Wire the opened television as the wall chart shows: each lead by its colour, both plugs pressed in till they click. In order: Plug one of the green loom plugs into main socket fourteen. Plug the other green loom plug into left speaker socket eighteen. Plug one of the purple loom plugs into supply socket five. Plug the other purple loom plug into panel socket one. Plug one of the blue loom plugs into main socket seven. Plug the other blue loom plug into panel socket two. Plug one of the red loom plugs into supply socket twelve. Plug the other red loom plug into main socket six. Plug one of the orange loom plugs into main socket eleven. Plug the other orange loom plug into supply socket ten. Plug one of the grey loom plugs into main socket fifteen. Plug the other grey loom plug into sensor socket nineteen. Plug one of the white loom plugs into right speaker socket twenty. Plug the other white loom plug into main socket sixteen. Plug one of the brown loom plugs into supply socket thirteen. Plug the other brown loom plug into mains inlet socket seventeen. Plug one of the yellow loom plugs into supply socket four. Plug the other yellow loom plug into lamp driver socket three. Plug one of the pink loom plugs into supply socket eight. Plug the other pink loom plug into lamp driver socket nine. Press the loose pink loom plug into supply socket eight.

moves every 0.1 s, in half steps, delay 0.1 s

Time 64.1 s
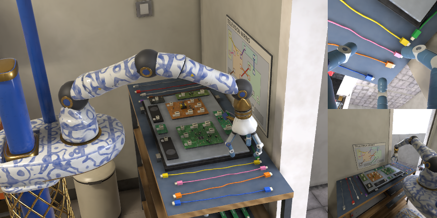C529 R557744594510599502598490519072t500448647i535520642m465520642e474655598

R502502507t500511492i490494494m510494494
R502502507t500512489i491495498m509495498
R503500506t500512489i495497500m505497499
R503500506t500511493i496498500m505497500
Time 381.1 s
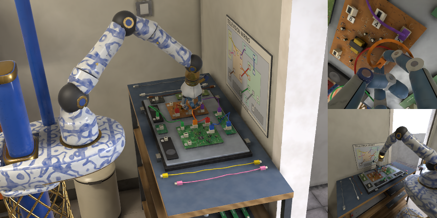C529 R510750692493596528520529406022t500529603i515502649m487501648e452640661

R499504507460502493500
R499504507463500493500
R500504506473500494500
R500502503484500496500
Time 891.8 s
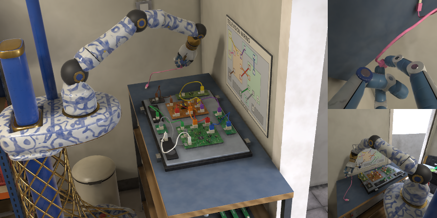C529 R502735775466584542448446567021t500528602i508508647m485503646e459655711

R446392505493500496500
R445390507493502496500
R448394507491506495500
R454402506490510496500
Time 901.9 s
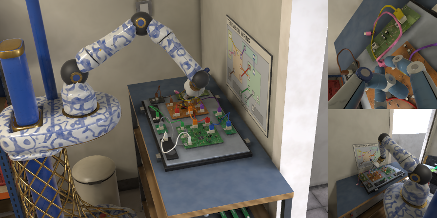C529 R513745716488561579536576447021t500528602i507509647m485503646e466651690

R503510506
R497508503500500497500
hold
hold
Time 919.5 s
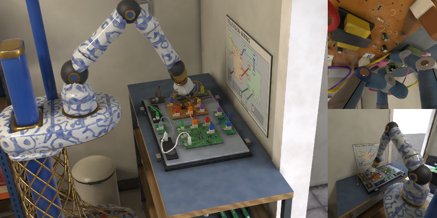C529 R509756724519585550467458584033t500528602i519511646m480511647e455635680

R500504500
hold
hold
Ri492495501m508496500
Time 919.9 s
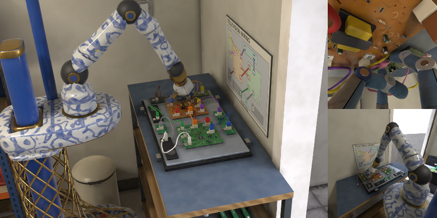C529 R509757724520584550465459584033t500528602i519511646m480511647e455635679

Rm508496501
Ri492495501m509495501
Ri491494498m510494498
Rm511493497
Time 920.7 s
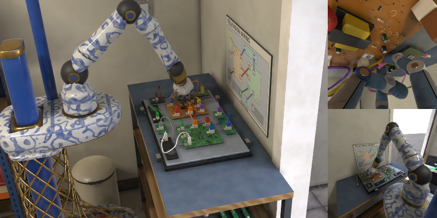C529 R509757724520584550465459584020t500528602i511506648m487505649e455635679

hold
hold
R503496497
R503488497
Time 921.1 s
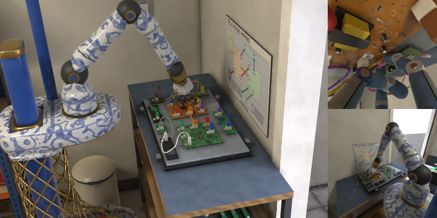C529 R509757724520584550465459584020t500528602i510505648m487505650e455635679

R501482499
R500480500
hold
R500496500
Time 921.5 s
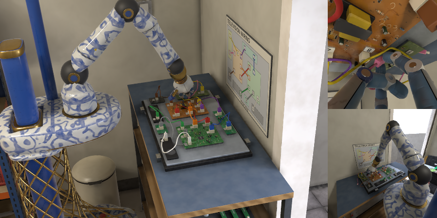C529 R509753724520584550465459584019t500528602i512502648m489503649e453633680

hold
hold
R496502510500504500500
R494504516500508500500
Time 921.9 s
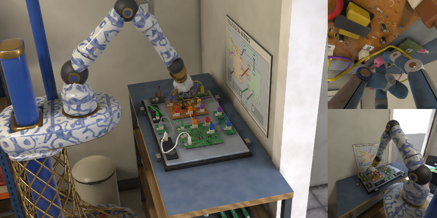C529 R509753724521584549465459584019t500528602i512502648m489503649e452632680

R494504516500506500500
R496506510500504500500
R499508501
R500506494
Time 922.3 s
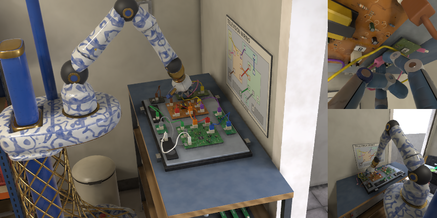C529 R508754727523585548469459586019t500528603i512502648m489503649e453633680

R500504494
R501504496
hold
R501502499
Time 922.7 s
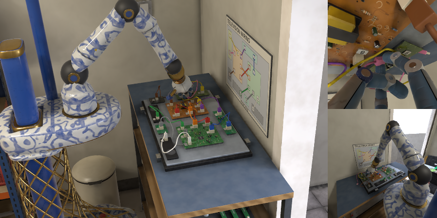C529 R508755726523584549469459586019t500528602i511503648m489503649e453633680

hold
hold
hold
hold
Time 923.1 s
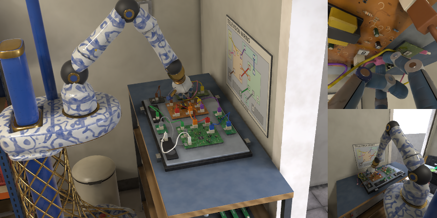C529 R508755726523584549469459586018t500528602i511503648m489503649e453633680

hold
hold
Rt500500498i508505500m492505500
hold
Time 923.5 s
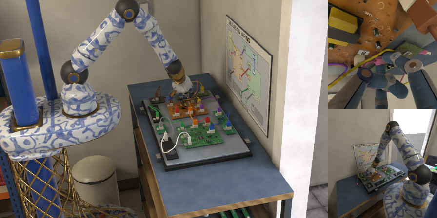C529 R508755726523584549469459586018t500528602i511503648m489503649e453633680

Rt500500499i508505499m492505499
Ri509506500m491506500
Rt500500501i504504499m496504499
Rt500500501i501503499m499503499
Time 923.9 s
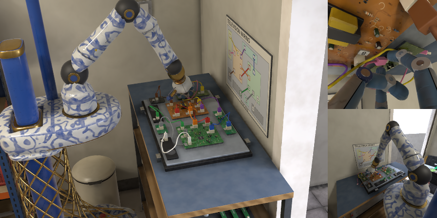C529 R508755726523584549469459586030t500528601i519508647m481508648e453633680

hold
Rt500500501i499501500
hold
Ri500501500
Rm500501500
hold
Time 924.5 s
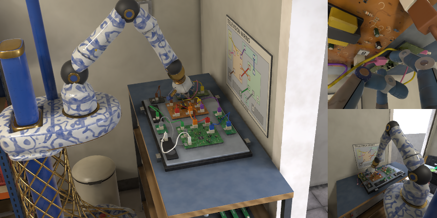C529 R508755726523584549469459586033t500528602i520511647m480511647e453633680

R499500499501500499500
R501504493500494494500
R504506487501490490500e519516426
R505504491501490490500e521522400
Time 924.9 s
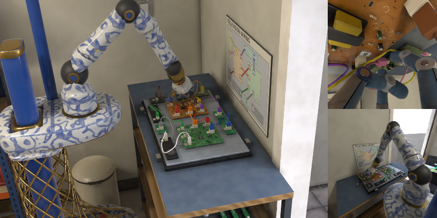C529 R508756725523584549465460585034t500528602i520511646m480511647e454634678

R507502490501494493500e514520426
hold
R501500501
hold
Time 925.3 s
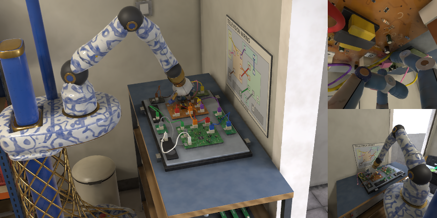C529 R509756724525582551461461583034t500528602i520512646m480511647e457637664

hold
R499502499500498497500
R500502500501498493500
hold
hold
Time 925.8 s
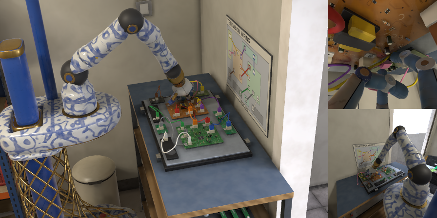C529 R509756724527582551459462583034t500528602i519512646m480511647e458640658

Ri500499500
hold
R501498499i492495500m508495500
Ri492495501m509495500
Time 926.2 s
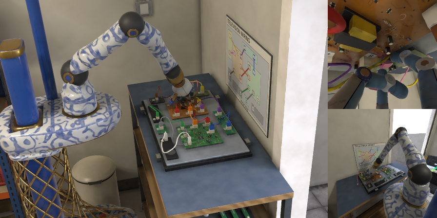C529 R509756724527581551459462583034t500528602i520512646m480511647e458640656

Ri492494501m509495500
Ri490493498m510494498
Rm511494497
Ri487490494m512494496
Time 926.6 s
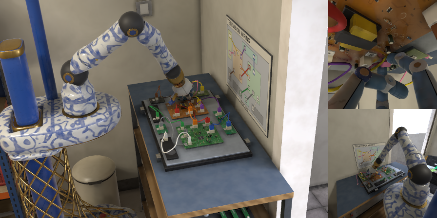C529 R510756724527581551459462583023t500528602i513509648m487507648e458640656

Ri486490493m513494495
Rm513495495
Rm513496495
Ri488493494m513498495
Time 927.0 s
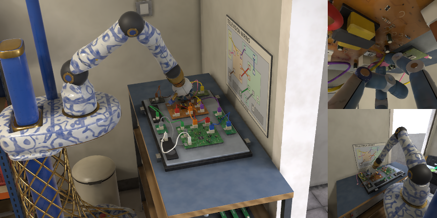C529 R509756724527581552459461582020t500528602i511506648m488504649e458640657

Rm514498494
hold
hold
R501498496
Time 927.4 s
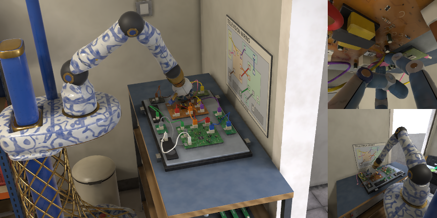C529 R509756724527581552459461582020t500528602i511506648m488504649e458640656

R500494497
R501484499e489486509
R501476499e484478515
R500474497e484476515
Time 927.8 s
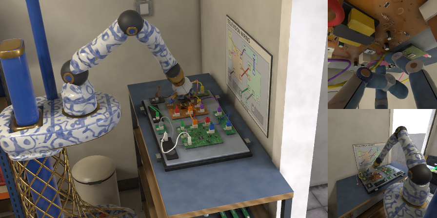C529 R510754724527581552459462583019t500528602i512505649m489503649e457638657

R500480497e486482512
R500488500e492490506
hold
hold
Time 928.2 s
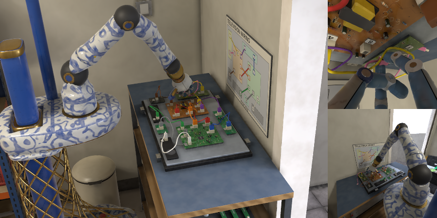C529 R510750724527581551459462583019t500528603i512503649m489502648e454634660

hold
R500502503
R503502506
R506504511
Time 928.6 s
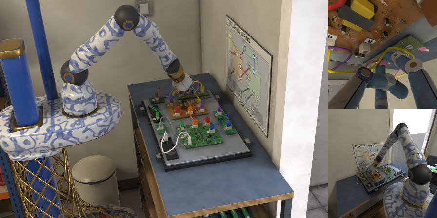C529 R510750724527581551459462583019t500528602i512503649m489502648e454635660

R508506515e510510504
R511504518e512510508
R514502521e509508514
R515502519e506506517
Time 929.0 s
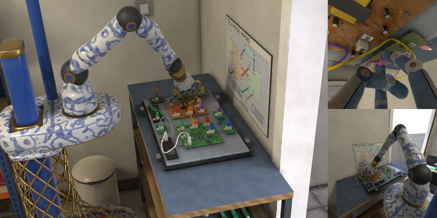C529 R512751728527581551459462583019t500528602i512503649m489502648e456636662

R513500515e505504515
R510498509e503502511
R507498507e502502507
Re502500504
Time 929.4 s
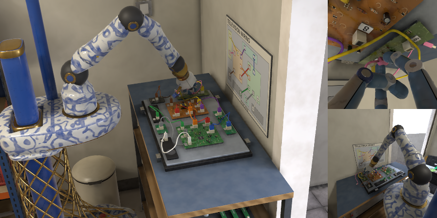C529 R515751731527581552459462583019t500528602i512503649m489502648e457637665

hold
hold
hold
hold
